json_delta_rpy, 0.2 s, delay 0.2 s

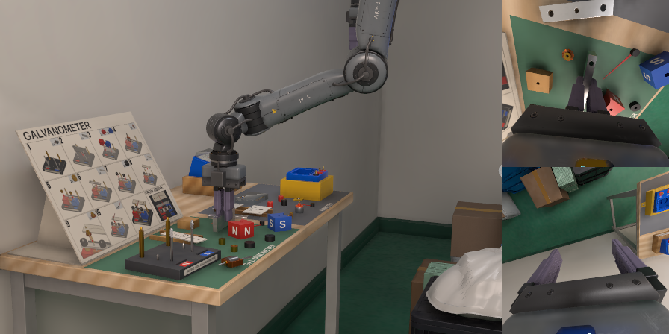R 392 -526 427, 0 0 -100, 0 100 0, 94. L 389 329 34, 0 0 -100, -99 -17 0, 12. Base. Camera -483 1720 452, 49 -85 -18, -87 -50 1

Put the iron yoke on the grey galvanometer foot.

{"left": {"position": {"x": -3.7, "y": 22.6, "z": 30.5}, "rotation": {"roll": 0.0, "pitch": -0.1, "yaw": -0.9}, "grip": 0.00}}
